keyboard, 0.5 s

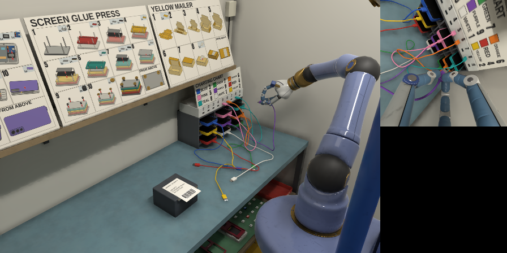R 340 542 1353, -65 64 42, 24 -35 91, 6, tips 0 -15 146, 4 2 141, -9 10 145. Base. Camera 759, 0 45 89, 100 0 0

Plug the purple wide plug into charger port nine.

> a18 f16 w97 i6 e8 j8 x6
